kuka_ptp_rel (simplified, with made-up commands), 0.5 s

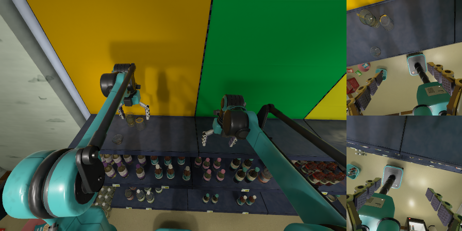R joints 3 1 107 0 90 -3, 456 -198 236, 0 0 -100, 0 -100 0, 116. L joints 4 18 93 0 90 -5, 567 220 297, 0 0 -100, 0 -100 0, 116. Torso joints 486. Camera 58 3 799, 73 3 -68, 4 -100 0

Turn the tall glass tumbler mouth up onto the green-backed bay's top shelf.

R: PTP_REL {A1 -0.03, A2 0.29, A3 0.12, A4 -0.01, A5 0.09, A6 0.04}
L: PTP_REL {A1 0.39, A2 4.60, A3 2.15, A4 -0.51, A5 -0.91, A6 4.21}
L: GRIP(98.0)
